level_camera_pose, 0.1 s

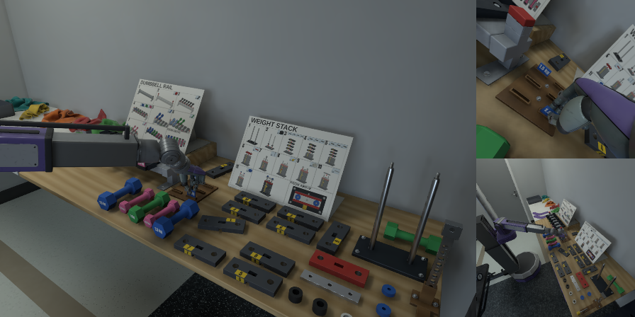R -161 589 1007, 0 100 0, 54 0 84, 0, tips 15 41 121, 23 56 121, 7 55 123, -8 31 75, -17 31 66. Base. Camera 630, 1 41 91, 100 -2 0
R460647502500600500554500584000t500500500i500500500m500500500r500500500l500500500 B500500500

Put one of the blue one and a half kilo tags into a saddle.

Rt501511496i499496498m499494497r500499496l501500496
